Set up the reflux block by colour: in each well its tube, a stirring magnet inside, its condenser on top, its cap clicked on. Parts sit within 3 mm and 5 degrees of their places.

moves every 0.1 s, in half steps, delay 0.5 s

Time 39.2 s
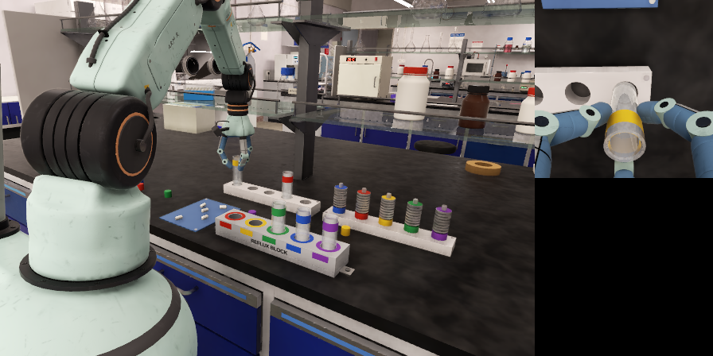C518 R478573509500600500457500590024t500480645i518511645m484509644e464466436

R523480404i480487488
R523490399
R523500399
R523506399
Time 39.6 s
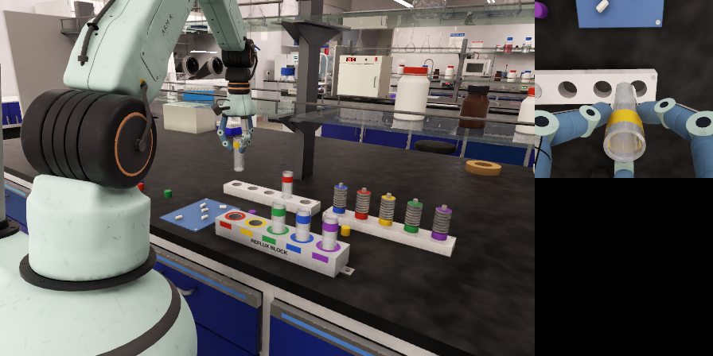C518 R480558500500600501457499590023t500480645i518511645m485509644e463455426

R524508402
R524510402
R522514403
R522520403
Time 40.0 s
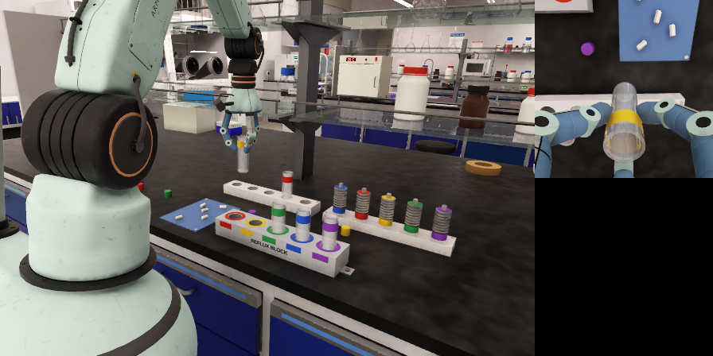C518 R485554478500600501457499590023t500480645i518510645m485509644e463444410

R523528406
R520534418
R513534447
R507530473
